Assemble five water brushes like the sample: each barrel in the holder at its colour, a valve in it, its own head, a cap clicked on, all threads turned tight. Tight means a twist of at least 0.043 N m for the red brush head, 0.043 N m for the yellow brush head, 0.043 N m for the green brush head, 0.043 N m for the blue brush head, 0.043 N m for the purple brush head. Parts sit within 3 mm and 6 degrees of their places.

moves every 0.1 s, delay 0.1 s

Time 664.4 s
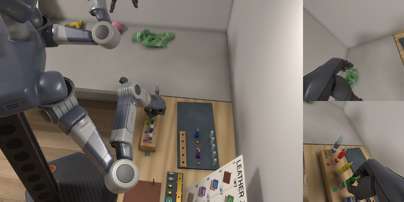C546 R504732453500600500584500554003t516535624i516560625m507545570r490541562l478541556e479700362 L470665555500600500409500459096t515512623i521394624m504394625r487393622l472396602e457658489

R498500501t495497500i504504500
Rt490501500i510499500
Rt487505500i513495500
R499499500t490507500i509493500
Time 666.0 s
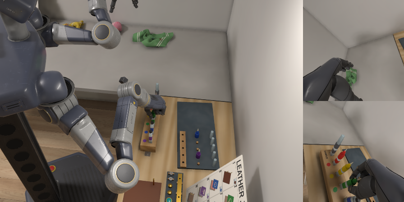C546 R504732454500600500584500554004t513534625i519560625m507545570r490541562l478541556e479700362 L470665555500600500409500459096t515512623i521394624m504394625r487393622l472396602e457658489

Rt502500499i499501500
Rt500497499i499505500
Rt499496500i499505500
Rt496497500i502503500
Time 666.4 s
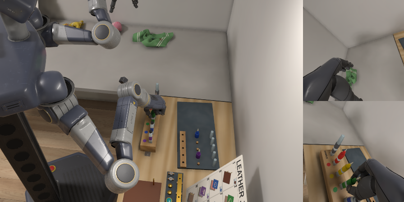C546 R504732454500600500584500554007t517532625i516563626m507545570r490541562l478541556e479700362 L470665555500600500409500459096t515512623i521394624m504394625r487393622l472396602e457658489

Rt491500500i507500500
Rt487504500i512496500
Rt488507500i511494500
Rt494508499i505493499
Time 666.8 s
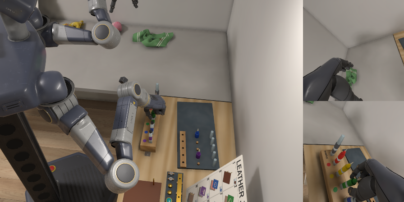C546 R504732454500600500584500554009t508531625i523564626m507545570r490541562l478541556e479700362 L470665555500600500409500459096t515512623i521394624m504394625r487393622l472396602e457658489

Rt503510499i498491498
Rt509512498i494488496
Rt512508499i495491497
hold
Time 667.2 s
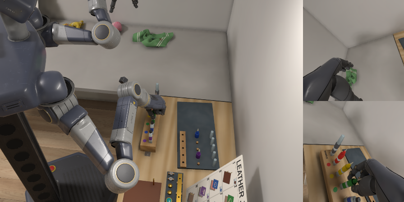C546 R504732454500600500584500554000t504539624i526557625m507545570r490541562l478541556e479700362 L470665555500600500409500459096t515512623i521394624m504394625r487393622l472396602e457658489

hold
R499500500t510508498i496491497
Rt510509497i495491496
Rt511510496i495491496
